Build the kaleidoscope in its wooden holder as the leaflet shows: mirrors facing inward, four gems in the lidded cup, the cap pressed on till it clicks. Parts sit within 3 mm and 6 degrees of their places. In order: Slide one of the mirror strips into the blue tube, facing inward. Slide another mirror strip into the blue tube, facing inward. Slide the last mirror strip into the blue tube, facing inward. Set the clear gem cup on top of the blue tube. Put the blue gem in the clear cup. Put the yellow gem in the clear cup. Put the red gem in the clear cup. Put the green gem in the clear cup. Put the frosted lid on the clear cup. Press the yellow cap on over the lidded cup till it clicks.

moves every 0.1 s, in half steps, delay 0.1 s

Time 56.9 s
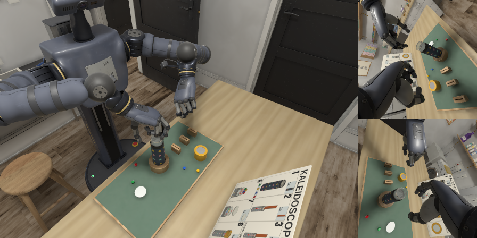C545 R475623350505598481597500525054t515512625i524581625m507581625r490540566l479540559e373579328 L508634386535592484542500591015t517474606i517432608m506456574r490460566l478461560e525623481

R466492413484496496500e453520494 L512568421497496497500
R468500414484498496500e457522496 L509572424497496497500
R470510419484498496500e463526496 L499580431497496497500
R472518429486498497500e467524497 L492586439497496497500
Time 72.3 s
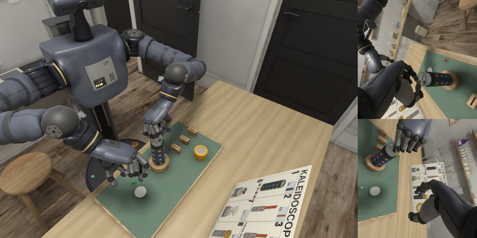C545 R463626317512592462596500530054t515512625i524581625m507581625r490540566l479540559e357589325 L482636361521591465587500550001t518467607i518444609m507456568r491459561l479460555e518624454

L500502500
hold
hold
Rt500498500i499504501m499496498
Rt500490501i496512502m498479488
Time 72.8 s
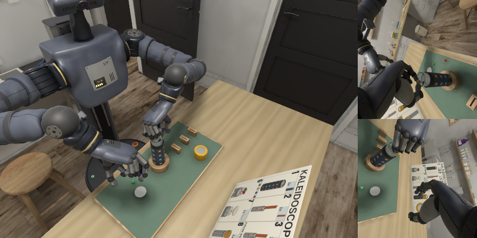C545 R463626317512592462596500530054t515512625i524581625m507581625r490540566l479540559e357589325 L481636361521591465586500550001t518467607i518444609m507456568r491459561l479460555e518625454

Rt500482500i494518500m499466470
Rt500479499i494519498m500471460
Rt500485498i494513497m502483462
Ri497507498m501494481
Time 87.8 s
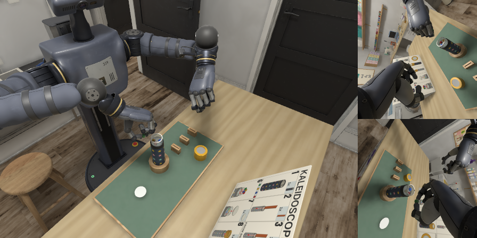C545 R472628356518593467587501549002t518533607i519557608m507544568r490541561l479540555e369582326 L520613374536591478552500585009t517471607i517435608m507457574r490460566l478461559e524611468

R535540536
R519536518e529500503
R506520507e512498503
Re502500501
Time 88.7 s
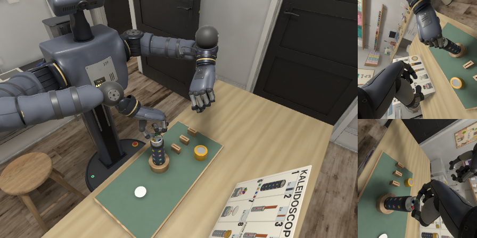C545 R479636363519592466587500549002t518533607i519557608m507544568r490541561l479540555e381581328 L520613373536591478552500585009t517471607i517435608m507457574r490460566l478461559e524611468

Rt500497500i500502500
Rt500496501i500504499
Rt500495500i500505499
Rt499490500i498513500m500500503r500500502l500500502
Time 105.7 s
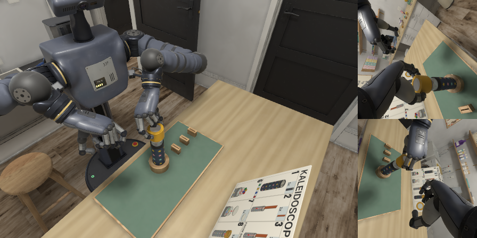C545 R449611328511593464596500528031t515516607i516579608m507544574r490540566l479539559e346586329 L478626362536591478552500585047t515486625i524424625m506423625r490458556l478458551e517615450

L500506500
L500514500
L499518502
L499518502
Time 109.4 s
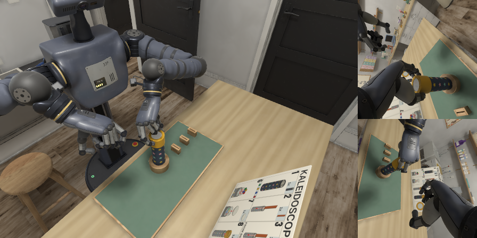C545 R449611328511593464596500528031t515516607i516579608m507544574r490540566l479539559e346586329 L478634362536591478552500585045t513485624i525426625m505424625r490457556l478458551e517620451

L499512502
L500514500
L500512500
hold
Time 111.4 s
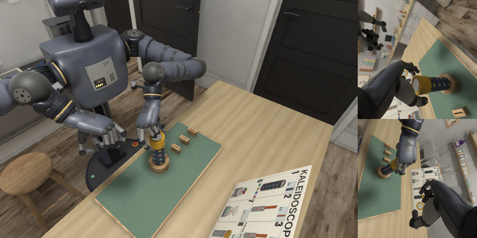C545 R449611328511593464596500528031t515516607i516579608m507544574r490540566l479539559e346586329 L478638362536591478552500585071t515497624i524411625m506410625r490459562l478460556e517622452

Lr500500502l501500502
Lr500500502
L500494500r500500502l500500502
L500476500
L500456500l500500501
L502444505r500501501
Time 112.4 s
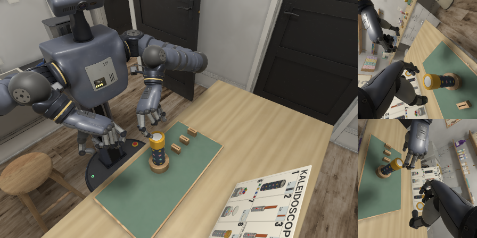C545 R449611328511593464596500528031t515516607i516579608m507544574r490540566l479539559e346586329 L480623366535591478552500585070t515496625i524411625m506410625r490460566l478460559e519614454

L559490584503500503500
L557504579
L550516569503500503500
L535524548
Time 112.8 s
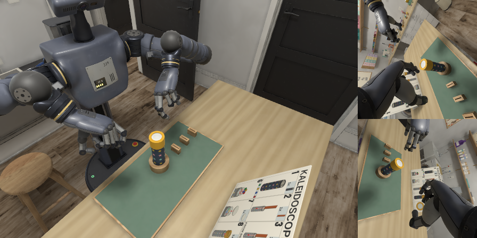C545 R449611328511593464596500528031t515516607i516579608m507544574r490540566l479539559e346586329 L493621384534592479552500586070t515496625i524411625m506410625r490460566l478460559e525616472

L519528527
L506520511
L501506503
hold
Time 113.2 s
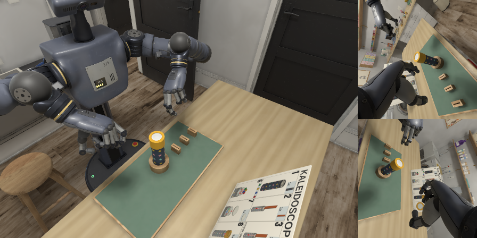C545 R449611328511593464596500528031t515516607i516579608m507544574r490540566l479539559e346586329 L498626392532592480552500586070t515496625i524411625m506410625r490460566l478460559e526620482

hold
hold
hold
hold
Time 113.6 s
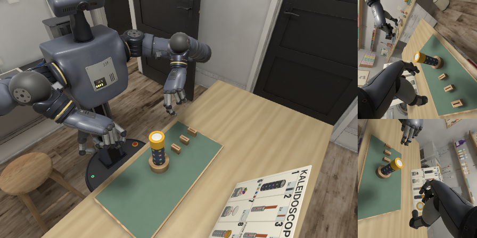C545 R449611328511593464596500528031t515516607i516579608m507544574r490540566l479539559e346586329 L498626392532593480552500586070t515496625i524411625m506410625r490460566l478460559e526620482

hold
hold
hold
hold
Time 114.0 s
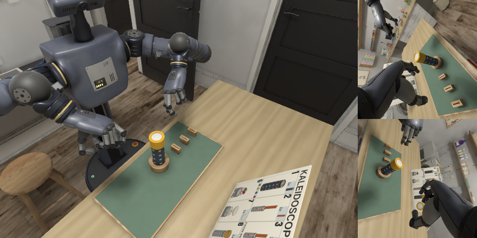C545 R449611328511593464596500528031t515516607i516579608m507544574r490540566l479539559e346586329 L498626392532593480552500586070t515496625i524411625m506410625r490460566l478460559e526620482

done
